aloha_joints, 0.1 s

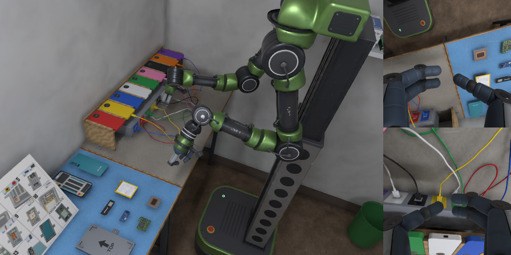R joints -28 15 82 -44 -94 -75, 577 -56 112, 25 3 -97, -23 97 -3, 12, tips 0 -14 128, 12 15 130, -12 14 130. L joints 12 -26 133 -33 -81 -123, 327 332 162, 8 1 -100, 34 94 3, 18, tips 0 18 129, 12 -17 131, -12 -17 131. Torso joints 788. Base. Camera 76 1048 1063, 22 -70 -68, -92 -37 9
[0.205, -0.452, 2.325, -0.578, -1.410, -2.146, 0.15, 0.000, 0.018, 0.129, 0.012, -0.017, 0.131, -0.012, -0.017, 0.131, -0.492, 0.270, 1.431, -0.770, -1.647, -1.309, 0.09, 0.000, -0.014, 0.128, 0.012, 0.015, 0.130, -0.012, 0.014, 0.130, 0.788, 0.000, 0.000, 0.000]

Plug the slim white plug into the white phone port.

[0.205, -0.450, 2.324, -0.578, -1.411, -2.145, 0.15, 0.000, 0.018, 0.129, 0.012, -0.017, 0.131, -0.012, -0.018, 0.131, -0.495, 0.214, 1.477, -0.748, -1.575, -1.499, 0.10, 0.000, -0.016, 0.129, 0.012, 0.014, 0.131, -0.012, 0.014, 0.131, 0.788, 0.000, 0.000, 0.000]
